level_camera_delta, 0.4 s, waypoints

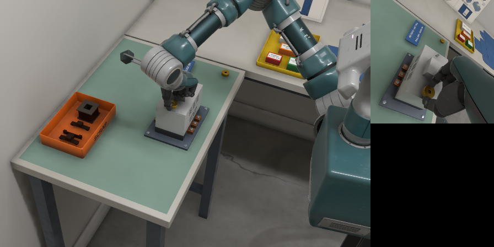R 25 853 926, -1 100 0, 45 0 89, 9, tips 15 29 124, 15 63 125, 6 45 62, -10 42 56, -22 42 51. Base. Camera 977, 5 71 70, 100 -7 0

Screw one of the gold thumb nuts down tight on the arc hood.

R502501500500551500491t502516495i502486495m500500500r499501500l500500500 B500500500
